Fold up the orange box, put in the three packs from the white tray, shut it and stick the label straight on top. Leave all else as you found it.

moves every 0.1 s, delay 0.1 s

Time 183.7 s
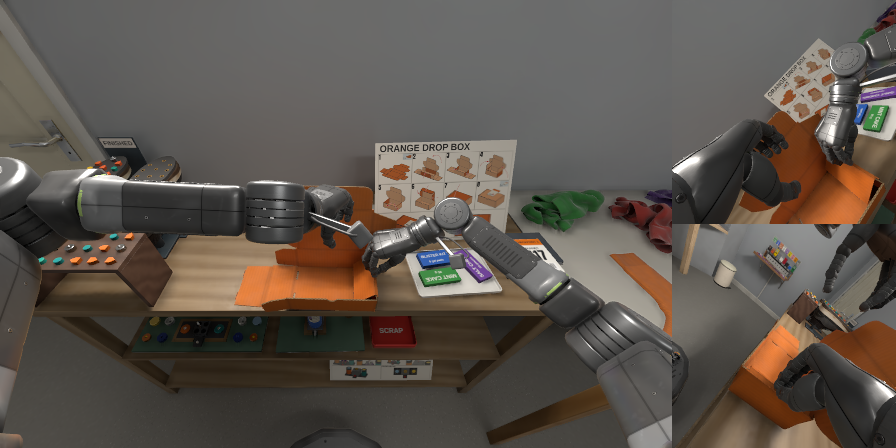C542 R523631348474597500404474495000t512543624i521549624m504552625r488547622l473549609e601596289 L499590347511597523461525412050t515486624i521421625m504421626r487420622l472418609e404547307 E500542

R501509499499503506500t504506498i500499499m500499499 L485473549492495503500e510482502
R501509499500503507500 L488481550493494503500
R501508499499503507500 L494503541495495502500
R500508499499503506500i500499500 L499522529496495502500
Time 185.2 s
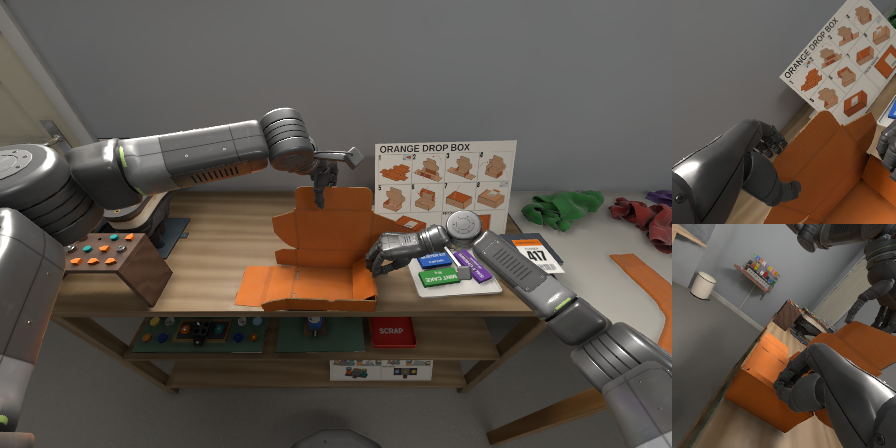C542 R523632348459591501409459501000t512543623i521549625m504554625r488547622l473549609e602600284 L493591373503600510470510405050t515486624i521421625m504421626r487420622l472418609e412546311 E500542

hold
hold
R501508500500501503500l500501500
R504509501500502507500t503500500i500504501m500502500r499506500l499505500
R504510502500502508500t503489501i501513502m500509500r499513500l498512501
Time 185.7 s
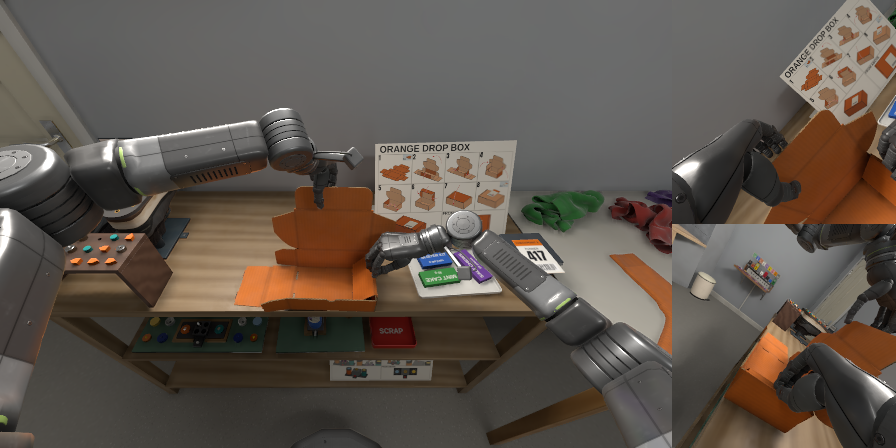C542 R523632348458591501409458501000t512543623i521549625m504554626r488547622l473549609e602601284 L492591373503600510470510405050t515486624i521421625m504421626r487420622l472418609e412546310 E500542

R502510501500501505500t502483501i500514501m500509500r500517501l499519500 L500499499
R498509499500500500500i500515499m501510499r501511500l501516500 L500499496
R497508499500500496500t500492500i499511499m501506499r501509499l501509499 L500499492500499500500
R496508498499500491500i499508499m501503499r500505499l501504499 L500498490501498499500
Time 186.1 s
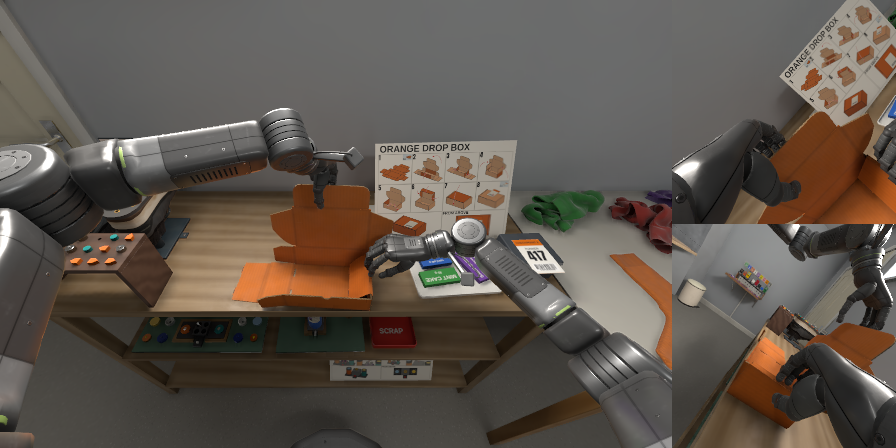C542 R524634349450587502413450502022t515529624i522564626m503567626r487563622l472567610e601603281 L492591373503600509470510405050t515486624i521421625m504421626r487420622l472418609e412546310 E500542

R496510498499500486500 L500498490e498496499
R495512498499500481500m500497499l500501500 L500499490500498500500
R494517498499500479500i499501501m500495500e497487515 L500499490
R493522498499500479500i500500502m500494499 L500498491500498500500
